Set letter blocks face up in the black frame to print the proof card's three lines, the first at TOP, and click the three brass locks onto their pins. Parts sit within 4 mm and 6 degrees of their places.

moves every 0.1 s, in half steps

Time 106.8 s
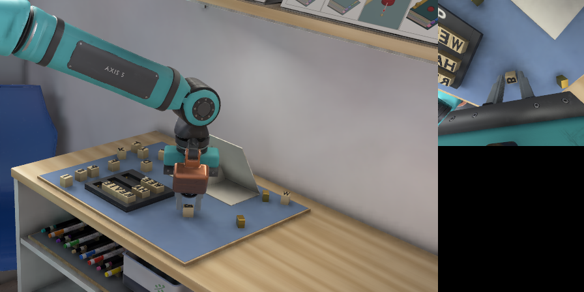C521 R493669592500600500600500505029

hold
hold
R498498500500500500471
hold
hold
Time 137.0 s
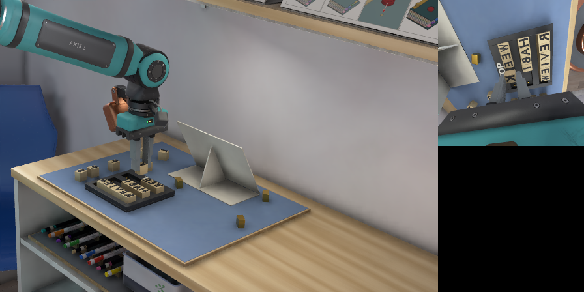C521 R464660622500600500430500429021

hold
hold
R500502500
R499508501501500501500
R499518501
R499526501
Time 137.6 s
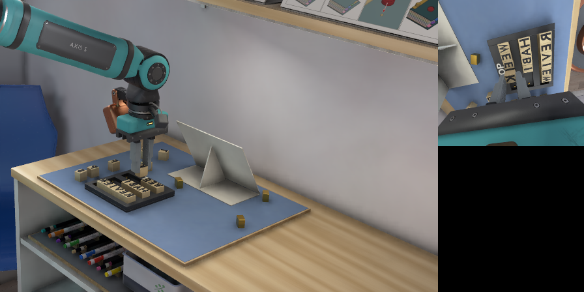C521 R465661622500600500430500429021

R499526499
R499524499
R500520497
R500516497
R500510497
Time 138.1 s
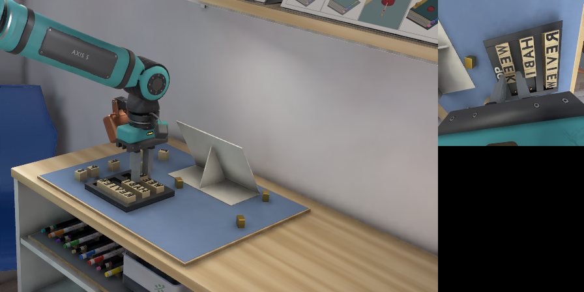C521 R465668622500600500430500429021

R500504497
hold
hold
hold
R500498500500500500510
R500498500500500500508
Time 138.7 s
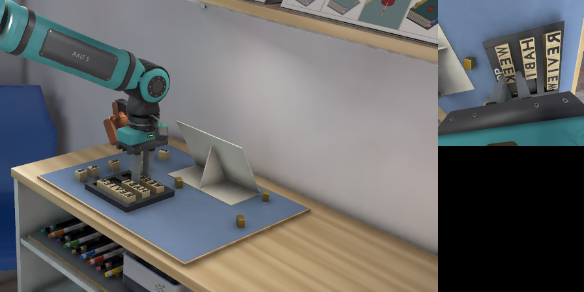C521 R465668622500600500430500429029

hold
R499498499
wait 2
R499490499
R499482499
R499472499
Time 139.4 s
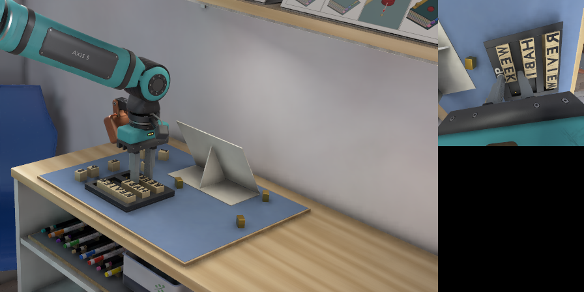C521 R465667622500600500430500429029

R499468501
R496466516500498500500
R491470537500496500500
R486478572500492500500
R481486601500488500500
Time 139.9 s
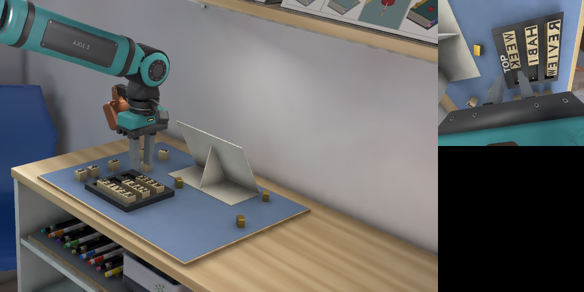C521 R464661629500600500432500427029

R478494628500486500500
R473496643501484499500
R472498651502484499500
R472498648502482499500
R476498634500484500500
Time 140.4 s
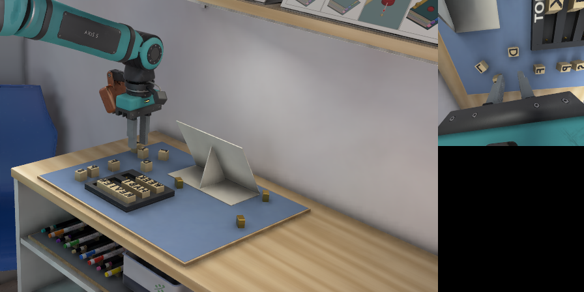C521 R459661660500600499441500419029

R479498616501486502500
R484502588501490502500
R488508561
R493510533502496499500
R497512514
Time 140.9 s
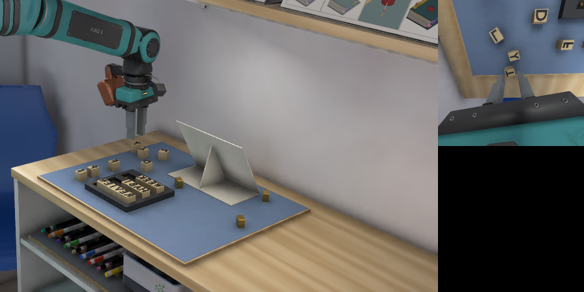C521 R456662676500600499446499416029

hold
hold
hold
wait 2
R499504498
R499510498
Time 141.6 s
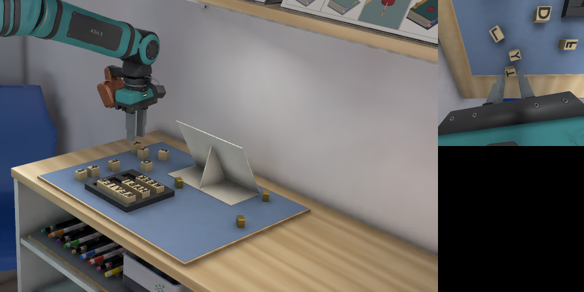C521 R456663676500600500447500415029

R500518500
R500522500
R500522500
R499520498
R499514498
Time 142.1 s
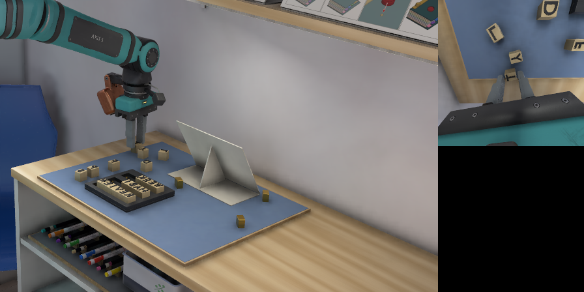C521 R456669676500600500447500415029

R501508497
hold
hold
R499498498500502500471
hold
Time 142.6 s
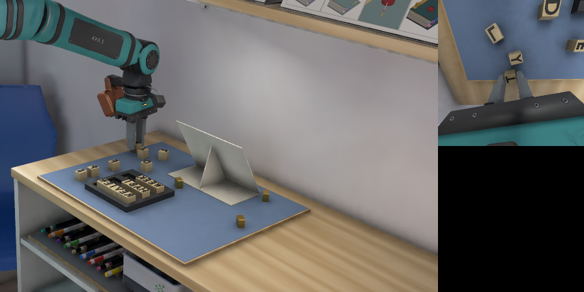C521 R456669676500600500446500416021

hold
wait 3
R499486498
R499474498
R499458498
R500452496
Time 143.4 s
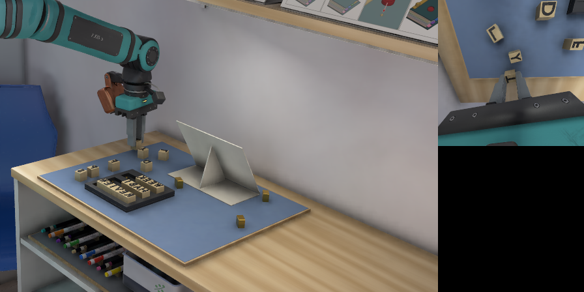C521 R456666676500600500446500416021

R499452479
R499460458500504500500
R497470418500508500500
R496482388500512500500
R496488361500514500500
